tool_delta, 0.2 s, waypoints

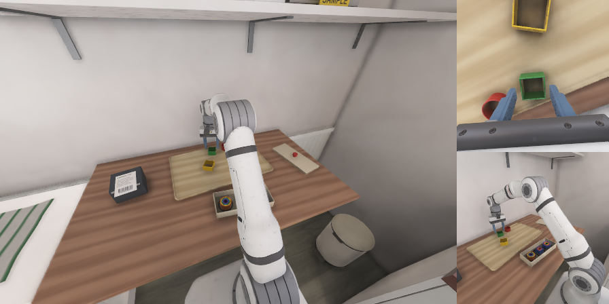R -93 505 693, 0 100 0, -100 0 -1, 54. Base. Camera 560, 0 62 78, 100 0 0

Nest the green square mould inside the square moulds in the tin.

R501500518500500500497 B500500500
